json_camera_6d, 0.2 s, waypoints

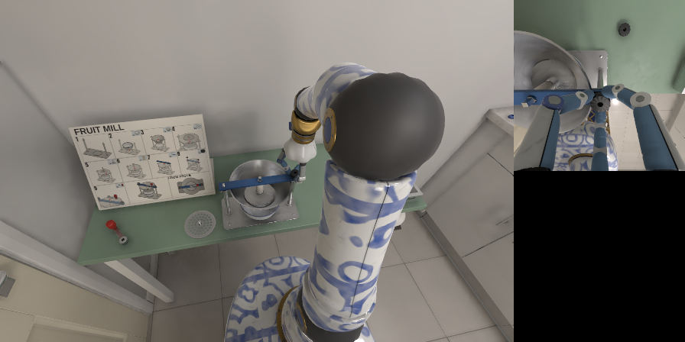R 118 5 709, -1 63 77, 93 29 -22, 22, tips 0 -17 145, 18 2 146, -18 12 145. Base. Head -11 50. Camera 1548, 0 -64 -77
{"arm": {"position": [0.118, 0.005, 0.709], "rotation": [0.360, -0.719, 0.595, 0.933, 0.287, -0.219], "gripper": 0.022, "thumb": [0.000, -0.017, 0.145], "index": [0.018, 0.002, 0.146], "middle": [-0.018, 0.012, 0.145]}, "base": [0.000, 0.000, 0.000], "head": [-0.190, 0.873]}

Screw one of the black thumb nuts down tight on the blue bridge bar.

{"arm": {"position": [0.120, 0.006, 0.708], "rotation": [0.651, -0.581, 0.489, 0.759, 0.506, -0.409], "gripper": 0.007, "thumb": [0.000, 0.002, 0.135], "index": [-0.015, 0.003, 0.128], "middle": [0.005, -0.008, 0.128]}, "base": [0.000, 0.000, 0.000], "head": [-0.190, 0.873]}
